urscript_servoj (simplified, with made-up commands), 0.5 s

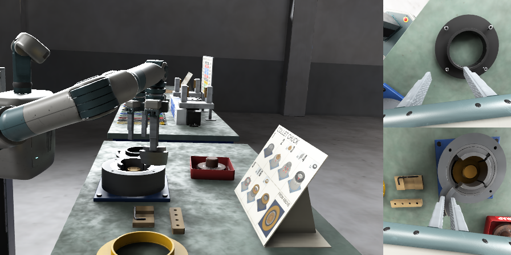R joints 112 25 -87 100 -69 98 -103, 555 -78 187, 1 -1 -100, 1 100 -1, 14. L joints 131 71 -112 132 111 -94 31, 407 365 119, 0 -1 -100, 46 89 -1, 84. Torso joints 544. Base. Camera 756 -1365 520, -6 98 -20, 100 7 5
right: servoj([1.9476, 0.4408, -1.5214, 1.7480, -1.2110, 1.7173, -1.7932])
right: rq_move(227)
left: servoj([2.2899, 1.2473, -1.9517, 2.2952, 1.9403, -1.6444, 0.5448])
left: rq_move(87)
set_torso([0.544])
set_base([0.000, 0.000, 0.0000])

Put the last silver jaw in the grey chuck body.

right: servoj([1.9414, 0.4620, -1.4789, 1.9721, -1.1663, 1.6750, -1.7722])
right: rq_move(255)
left: servoj([2.2982, 1.4276, -1.9832, 2.2115, 1.8311, -1.7633, 0.5231])
